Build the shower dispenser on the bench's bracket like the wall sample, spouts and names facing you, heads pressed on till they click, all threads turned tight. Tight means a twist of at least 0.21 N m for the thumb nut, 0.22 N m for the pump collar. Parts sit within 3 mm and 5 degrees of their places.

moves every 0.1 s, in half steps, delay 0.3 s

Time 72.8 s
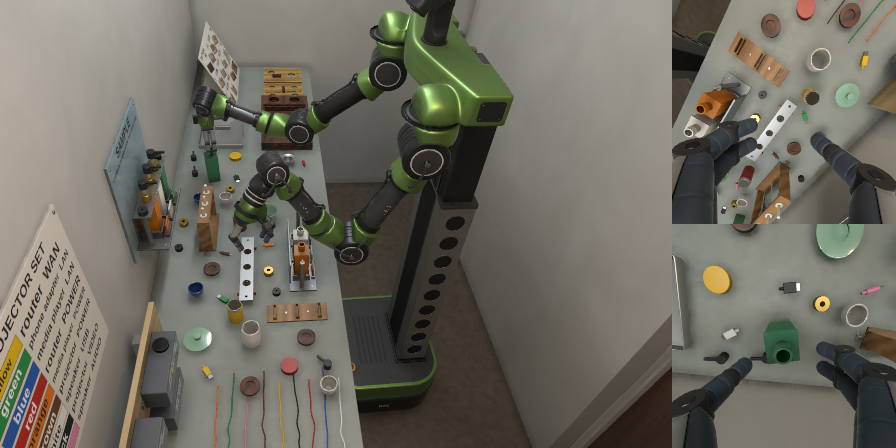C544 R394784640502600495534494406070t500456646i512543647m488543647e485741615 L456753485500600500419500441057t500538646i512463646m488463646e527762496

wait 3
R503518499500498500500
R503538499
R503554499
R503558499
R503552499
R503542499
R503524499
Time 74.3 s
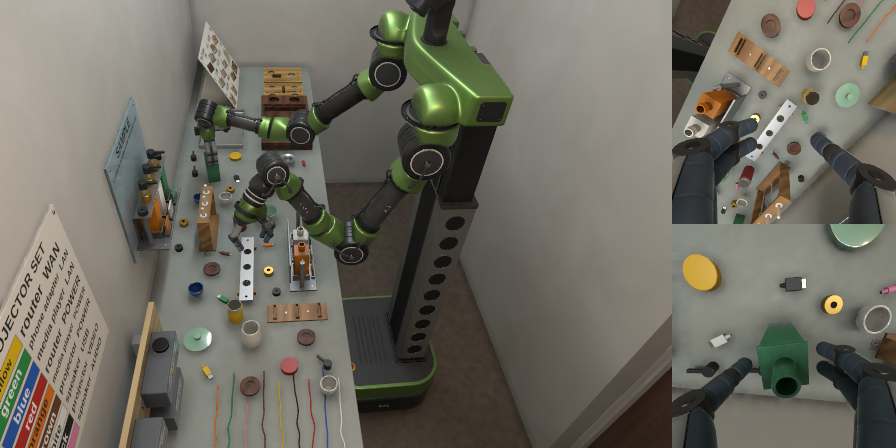C544 R394796640502600495535494407070t500456646i512543647m488543647e486742615 L456753485500600500419500441057t500538646i512463646m488463646e527762496

Rt500512500i500488500m500488500
Rt500504499i500497499m500496499
Rt500515495i500489497m500488497
Rt500527490i500479494m500480494
Rt500533486i500474492m500474492
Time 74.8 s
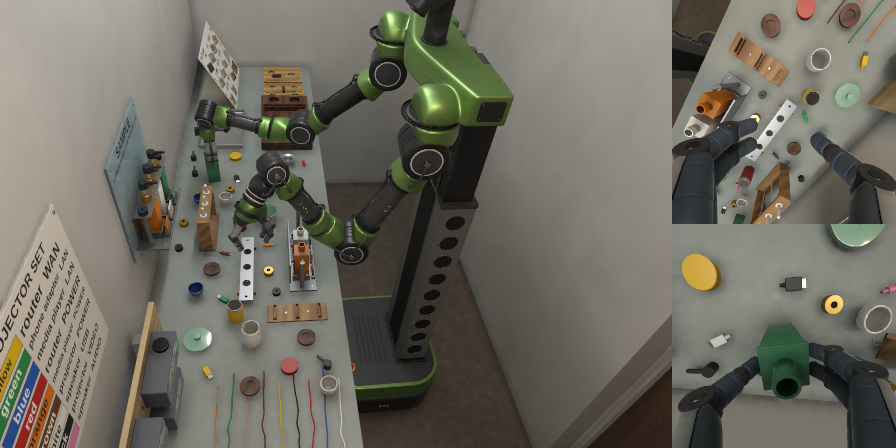C544 R394796640502600495535494407045t500469646i512531647m488531647e486742615 L456753485500600500419500441057t500538646i512463646m488463646e527762496

Rt500531487i500473492
Rt500531487m500473491
Ri500472491m500472491
hold
hold
hold
hold
R504496500
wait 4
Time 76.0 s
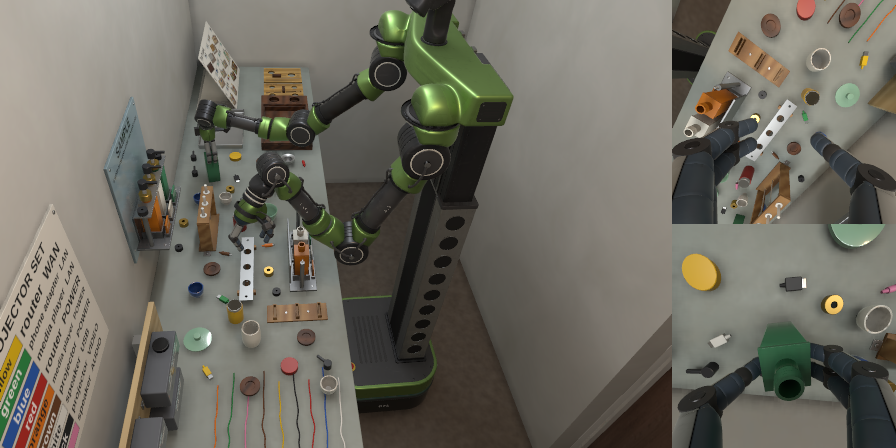C544 R394796640502600495535494407042t500472644i512530646m488530646e486742615 L456753485500600500419500441057t500538646i512463646m488463646e527762496

R502474501
R503450499
R507430490500494500500
R518424478500486500500
R533426454499478502500
R550428432498470504500
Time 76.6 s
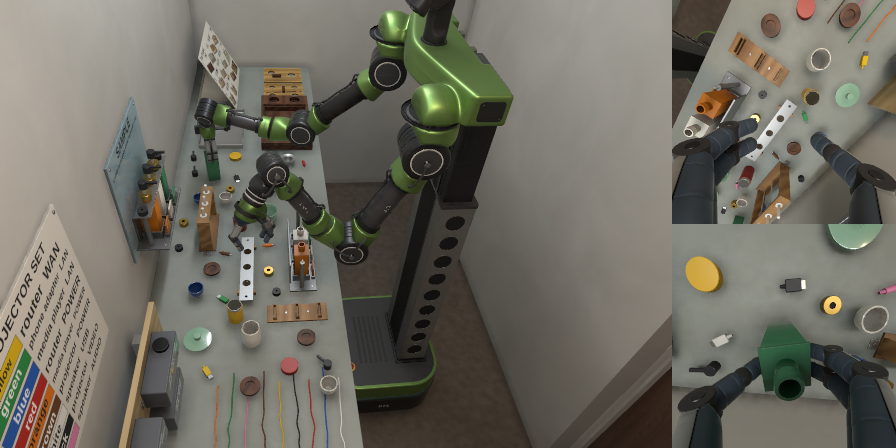C544 R394792640502600495535494407042t500472644i512530646m488530646e486742615 L456753485500600500419500441057t500538646i512463646m488463646e527762496

R568430407498462504500
R580432389498456504500
R590432378500454504500
R593432373498454504500t500530488
R596432372498456504500
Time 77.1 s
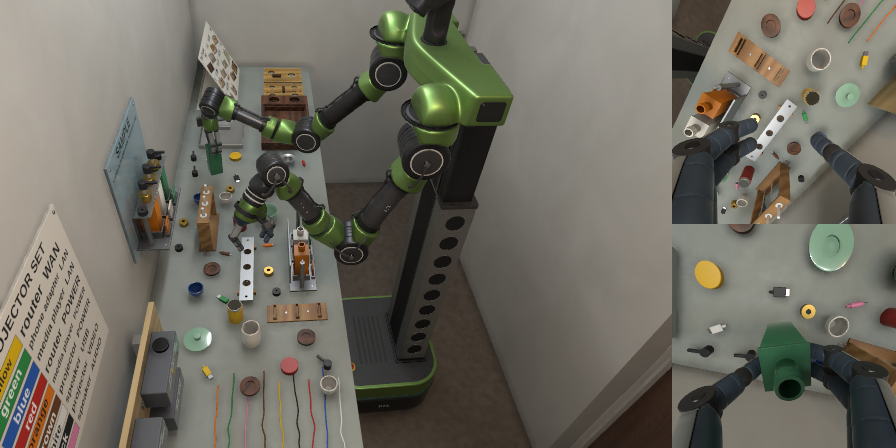C544 R402778629501600494551495414042t500472644i512530646m488530646e494750610 L456753485500600500419500441057t500538646i512463646m488463646e527762496

R595432374498456504500
R596432375498456504500
R598432376499454502500
R601434375498454504500
R604440374498454504500
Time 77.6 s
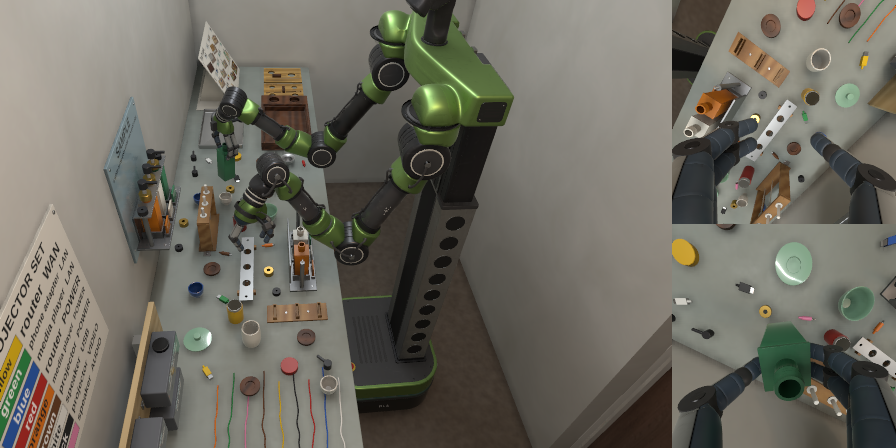C544 R419765604499600494575497434042t500472644i512530646m488530646e506758602 L456753485500600500419500441057t500538646i512463646m488463646e527762496

R605450372498454504500
R605460372497454505500
R609478372499454506500
R614494375499454506500
R622516386501454503500
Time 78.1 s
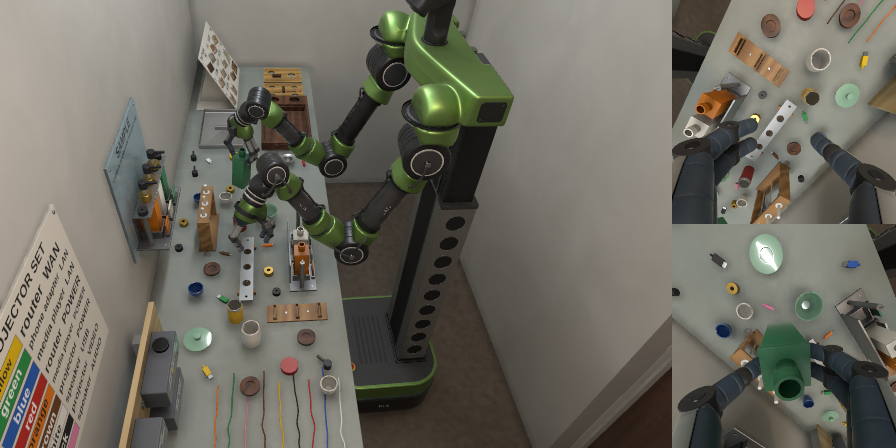C544 R440753577497600493593500463042t500472644i512530646m488530646e514761593 L456753485500600500419500441057t500538646i512463646m488463646e527762496

R631534402501456498500 L504498502
R640552425504460493500
R642564447508464489500
R631572468510468485500
R612578481510474485500
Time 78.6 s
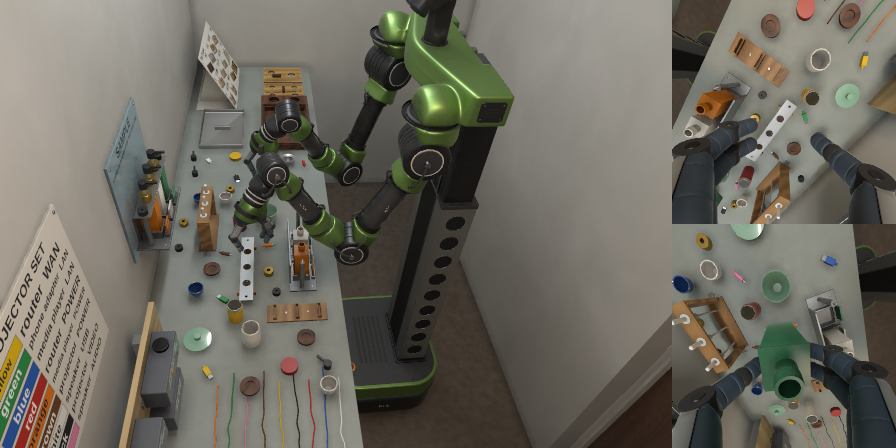C544 R461755557497600493599503489042t500472644i512530646m488530646e529766590 L456753485500600500419500441057t500538646i512463646m488463646e527762496

R580580491508480486500
R549580497
R525580500
R512578499
R506570501501498498500
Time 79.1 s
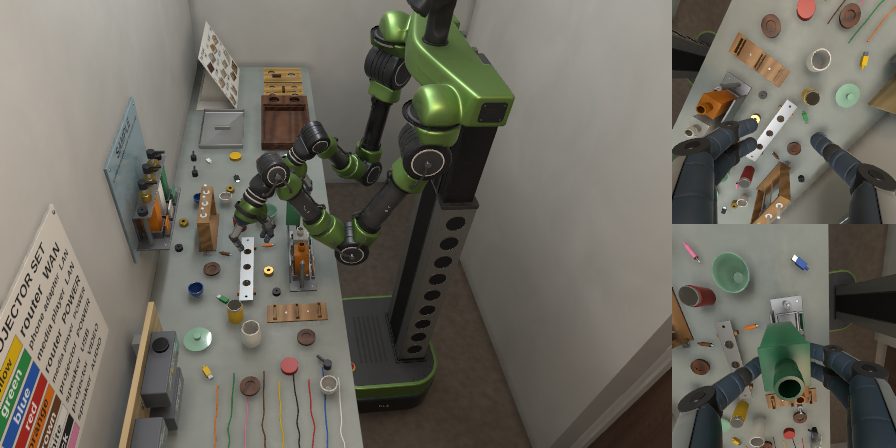C544 R483769551506600500599494508042t500472644i512530646m488530646e545769599 L456753485500600500419500441057t500538646i512463646m488463646e527762496

R504560500
R502540501
R502524501
Rt500529489
hold
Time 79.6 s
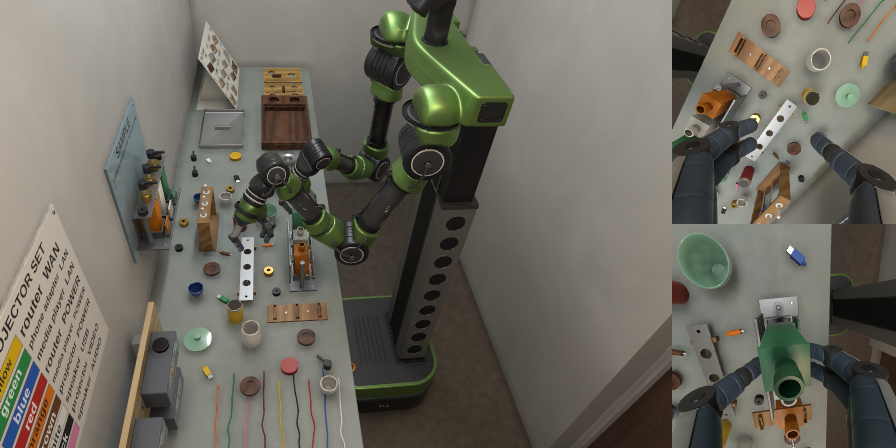C544 R485783551508600501599492510042t500472644i512530646m488530646e551770606 L456753485500600500419500441057t500538646i512463646m488463646e527762496

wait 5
R502500501
hold
hold
R502512501
R502526501
R504536502
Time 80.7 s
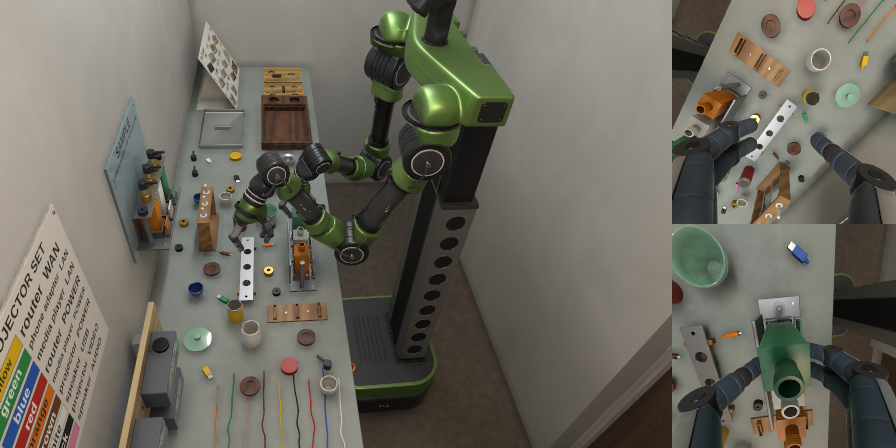C544 R485786551508600501599492510042t500472644i512530646m488530646e551770606 L456753485500600500419500441057t500538646i512463646m488463646e527762496

R504540502
R502538501
R502532501
R502522501497500501500
hold
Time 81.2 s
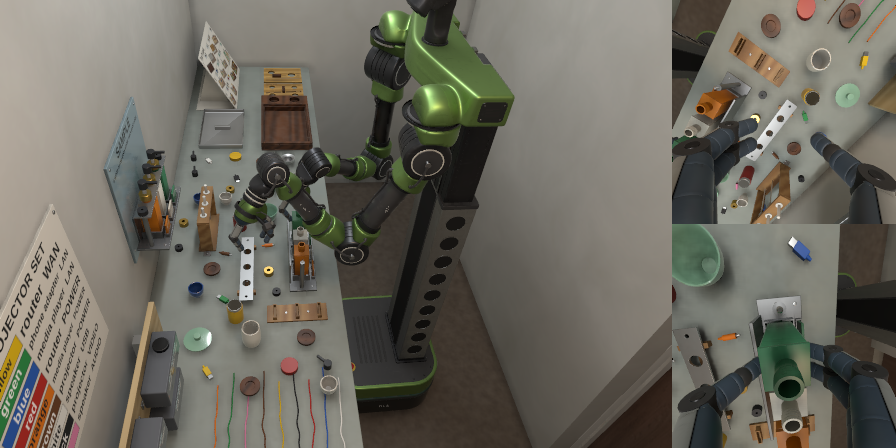C544 R485791551508600501599492510042t500472644i512530646m488530646e554770609 L456753485500600500419500441057t500538646i512463646m488463646e527762496

hold
hold
hold
Rt500515496i500486496m500486496
Rt500501500i500499500m500499500
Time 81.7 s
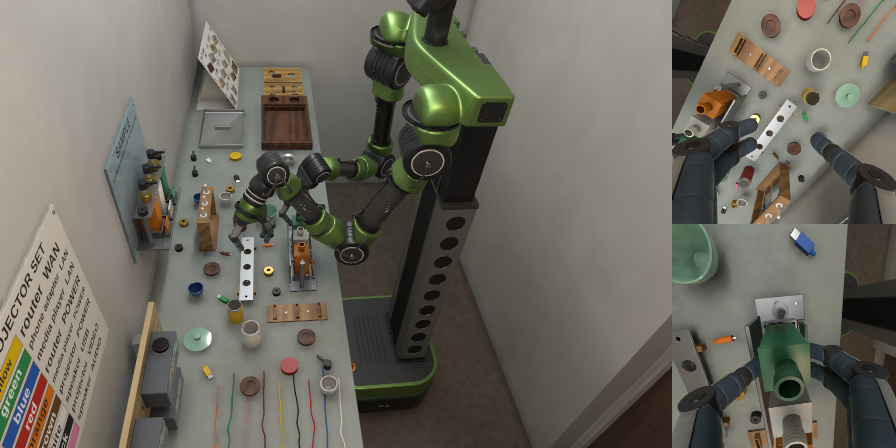C544 R485795551508600500599492510042t500472644i512530646m488530646e555770610 L456753485500600500419500441057t500538646i512463646m488463646e527762496

Rt500499500i500501500m500501500
Rt500498500i500502500m500502500
Rt500497500i500503500m500503500
Rt500494500i500505500m500505500
Rt500494501
hold
Ri500501500m500501500
hold
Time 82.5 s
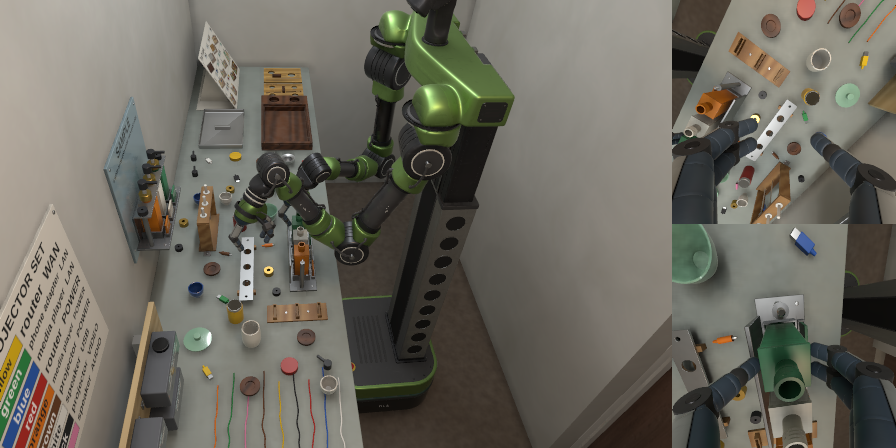C544 R485795551508600500599492510055t500464645i512536646m488536646e555770610 L456753485500600500419500441057t500538646i512463646m488463646e527762496

R503486499 L511504492500496500500
R502464501 L527512476500492500500
R502440501 L550526449500482500500
R503422499 L575538422500472500500
R498420495 L596550401500462500500
R489428487502500501500 L609554390500456500500
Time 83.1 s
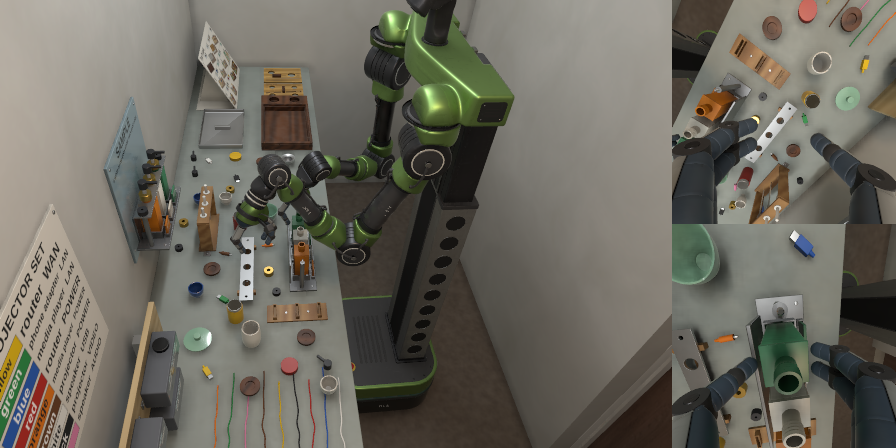C544 R485789551508600499599492510057t500463645i512537646m488537646e554770609 L460755480500600500423500436057t500538646i512463646m488463646e530763495

R470446475t500497500i500502500m500502500 L611556389500454500500
R447464458501500503500 L609554393498456499500
R423484441t500498500 L596550406498464499500
R400506424500500504500 L576538425498474499500
R387526415500500504500 L551526450498484499500
